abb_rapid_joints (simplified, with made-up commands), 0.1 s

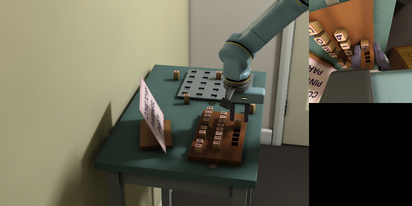R joints -48 38 -39 113 23 48 63, 498 158 869, 0 1 -100, -100 -3 0, 27. Torso joints 469. Camera 405 1307 1516, 24 -85 -47, -97 -25 -4
MoveAbsJ [-48.1,37.7,-38.9,113.1,23.3,48.2,62.8], v10, fine, tool0;
g_MoveTo 27.0;
Set_torso [469.0];

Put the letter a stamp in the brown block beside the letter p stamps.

MoveAbsJ [-46.5,35.4,-37.3,113.4,19.7,48.4,56.5], v100, fine, tool0;
